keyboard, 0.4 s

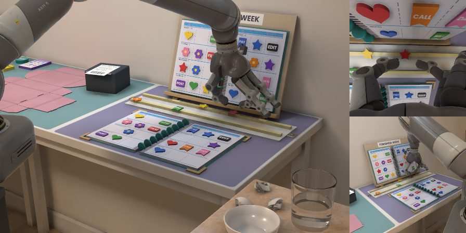R 163 543 1477, 13 98 14, 79 -2 -61, 39, tips 0 -32 158, 30 124 158, 0 30 160, -30 124 157. Base. Camera 589, -1 36 93, 100 2 0

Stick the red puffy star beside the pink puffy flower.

> d3 f15 w15 x1
